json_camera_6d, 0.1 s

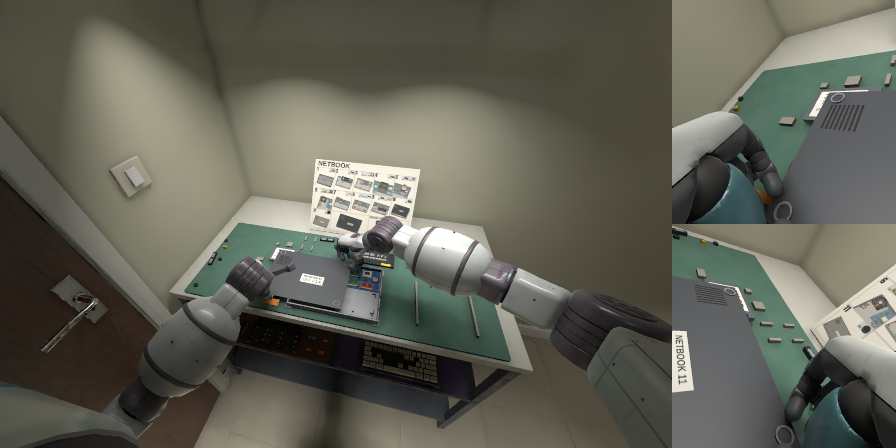R 41 145 885, -7 77 63, -58 -55 61, 12, tips 24 35 134, 26 81 135, 8 54 93. L -239 216 804, 5 72 69, 57 55 -61, 12, tips 24 -36 133, 26 -81 135, 9 -54 93. Base. Head 13 41. Camera 722, 0 -76 -65
{"right": {"position": [0.041, 0.145, 0.885], "rotation": [-0.815, 0.320, -0.483, -0.576, -0.546, 0.609], "gripper": 0.012, "thumb": [0.024, 0.035, 0.134], "index": [0.026, 0.081, 0.135], "middle": [0.008, 0.054, 0.093]}, "left": {"position": [-0.239, 0.216, 0.804], "rotation": [0.819, -0.424, 0.387, 0.572, 0.548, -0.610], "gripper": 0.012, "thumb": [0.024, -0.036, 0.133], "index": [0.026, -0.081, 0.135], "middle": [0.009, -0.054, 0.093]}, "base": [0.000, 0.000, 0.000], "head": [0.224, 0.714]}

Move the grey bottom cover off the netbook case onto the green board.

{"right": {"position": [0.041, 0.147, 0.887], "rotation": [-0.815, 0.321, -0.483, -0.576, -0.547, 0.608], "gripper": 0.012, "thumb": [0.025, 0.035, 0.134], "index": [0.026, 0.082, 0.135], "middle": [0.008, 0.054, 0.093]}, "left": {"position": [-0.239, 0.218, 0.806], "rotation": [0.819, -0.425, 0.386, 0.572, 0.549, -0.610], "gripper": 0.012, "thumb": [0.024, -0.036, 0.134], "index": [0.026, -0.081, 0.135], "middle": [0.008, -0.054, 0.092]}, "base": [0.000, 0.000, 0.000], "head": [0.223, 0.714]}
